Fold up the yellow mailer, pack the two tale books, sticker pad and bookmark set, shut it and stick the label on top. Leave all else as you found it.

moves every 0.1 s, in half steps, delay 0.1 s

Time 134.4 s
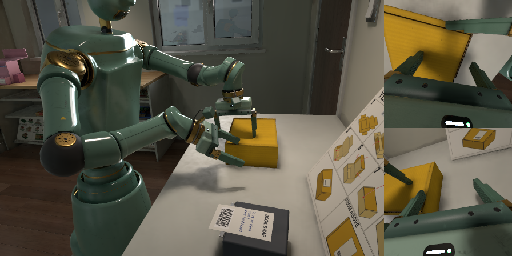C522 R529591424587548500494511401110e429560374 L531593456508600498403508525106e503551525

R483456458474496501500 L510442514494502504500
R473480451466496501493 L519452524486502506478
R473494447464496499500e468470481 L531468533478502509500e515510548
R475498445464496499493 L543480543472500511478
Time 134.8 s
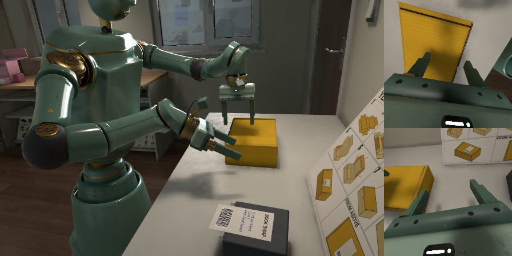C522 R525585415587549493498491400095e425553370 L535582460504599491403506525077e506547529

R473498447464496499500 L547484549468500513500
R473498449464496499494 L549484549466502513479
R473500449464496499500 L549484549464502513500
R473500449464496499493 L549486549464500513478
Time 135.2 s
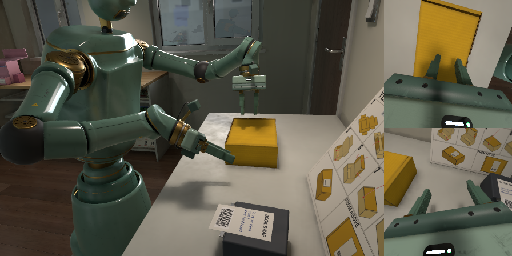C522 R519584403588545484501464407082e416548366 L545578470494594467403503525034e509552542

R473500451466496499500 L551484551466500513500
R473500451466496499493 L547484547468500511500
R473500451464496499500 L527490527480500506500
R473500455464496499493
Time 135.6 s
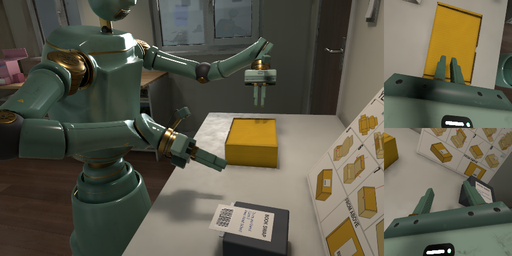C522 R513584391589538475504440420068e408544365 L556575480486582445403500525012e509554552

R473500455466496499500 L498498500
R475500457466496499494 L498500500
R475500459464496499500
R473500459464496497493
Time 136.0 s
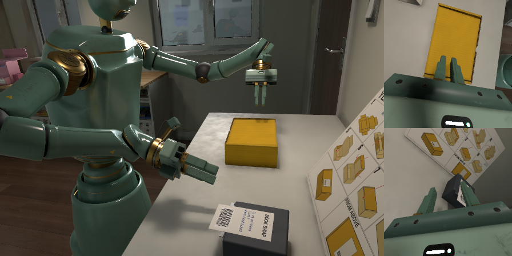C522 R507585381590530469506420440055e401540364 L556575481486582444403500525012e509554553

R473502461466496497500
R475504463466496499493
R475506465464496499500
R473508467464496497493
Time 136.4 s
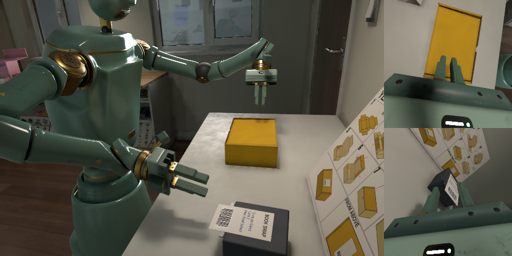C522 R501586372592519465507406467041e394537364 L556575481486582444403500525012e509554553

R473508467466496497500
R477512469466496499496
R489524470470498499500
R501532474478498499500
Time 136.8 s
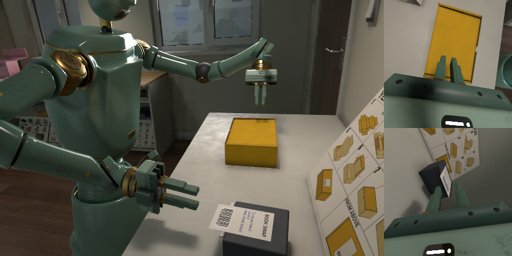C522 R496589365593508465506400493030e393538365 L556575481486582444403500525012e509554553

R504522486
R500506496498500500500
hold
hold
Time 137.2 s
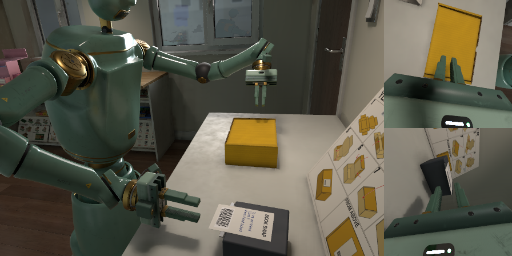C522 R497592363594507465506400497030e394540365 L556575481486582444403500525012e509555553

hold
hold
R500498500
R500498498
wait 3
R528498491500500500495
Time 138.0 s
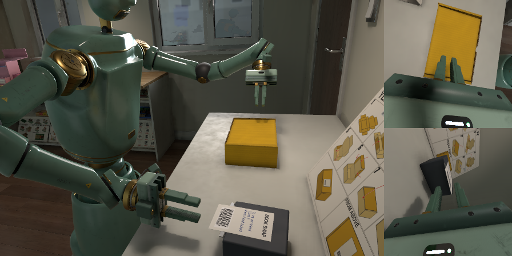C522 R497592362593507465506400497030e394540365 L556575481486582444403500525012e509555553

R554498481500500500492
R554500481
R540498485e528508499
R520498492
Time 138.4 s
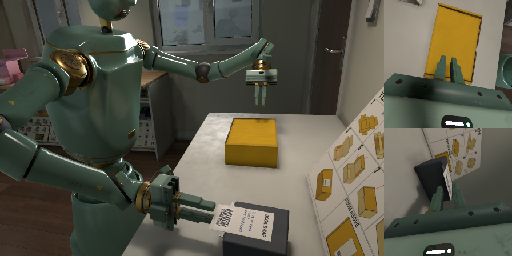C522 R506592359593507465506400497022e399543365 L556575480486582444403500525012e509555553

R506498498
hold
R500498502500500500478
hold
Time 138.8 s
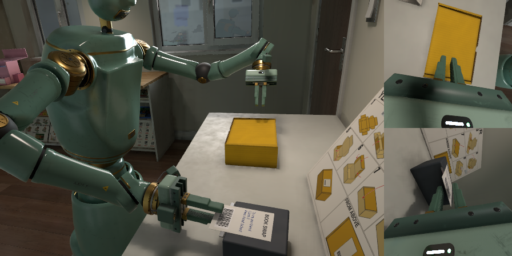C522 R509592358593507465506400497022e401543365 L556575481486582444403500525012e509555553

hold
hold
hold
R498500500
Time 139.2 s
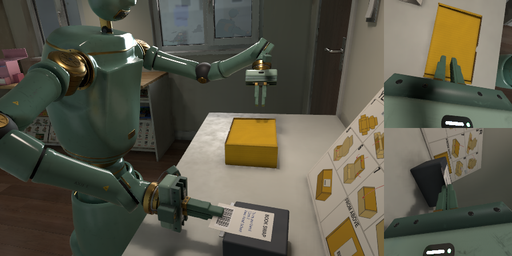C522 R509592358593507465506400497000e401543365 L556575481486582444403500525012e509555553

R496498500
R484496504
R468490511
R458478515
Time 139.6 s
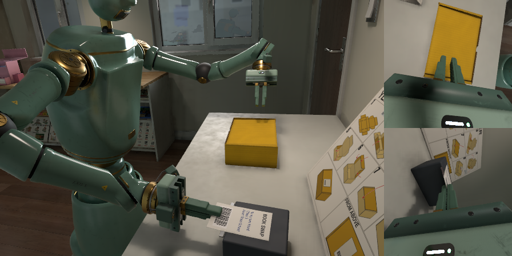C522 R506591359593507465506400497000e399542364 L556575481486582444403500525012e509555553

R456468517
R454460517
R459456523
R489464554
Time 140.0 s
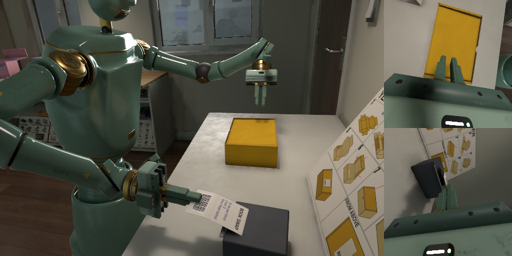C522 R497584363593507465507400497000e392536364 L556575481486582444403500525012e509555553

R524476585498498500500
R540484597498496500500
R540486599500496500500
R540486601
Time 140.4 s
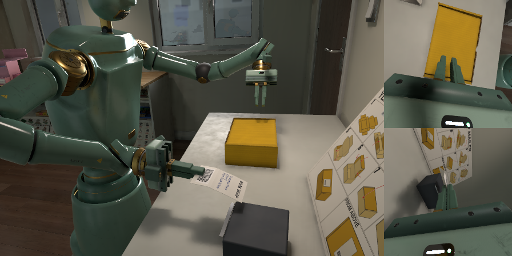C522 R502579381594507466507400498000e396539364 L556575481486582444403500525012e509555553

R540490601500496498500e574556512
R540496601e580558518
R540498601500496500500e583562528
R540498601e585564538
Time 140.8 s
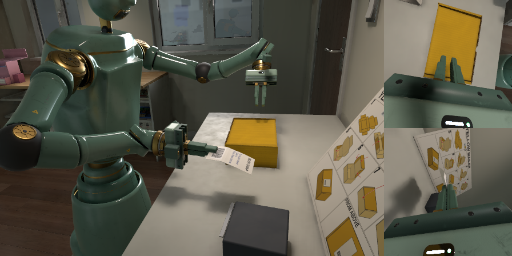C522 R512578406595507469507400498000e416555369 L556575481486582444403500525012e509555553

R538498599500498500500e583560546
R538498599500496500500e579558556
R538498601e577554564
R540500601500496498500e576550570
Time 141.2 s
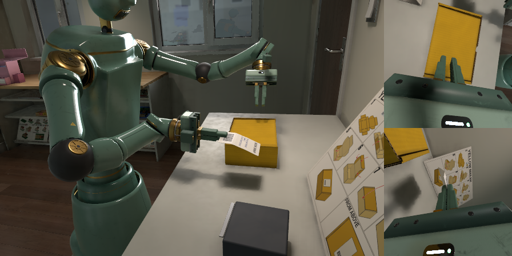C522 R521578428595507471507400498000e435568381 L556575481486582445403500525012e509554553

R540502601500496498500e570544576
R538504599500496500500e564538581
R536504599e560530583
R538506601500496500500e556522587
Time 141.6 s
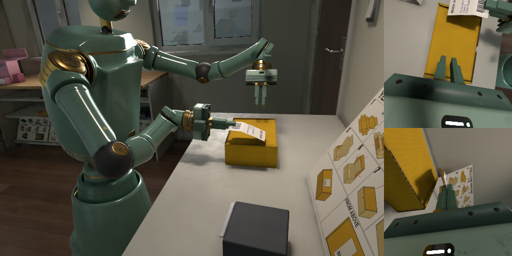C522 R529579448596507473506400498000e446575394 L556575481486582444403500525012e509555553

R536506595e548514581
R519504558
R504502518
hold
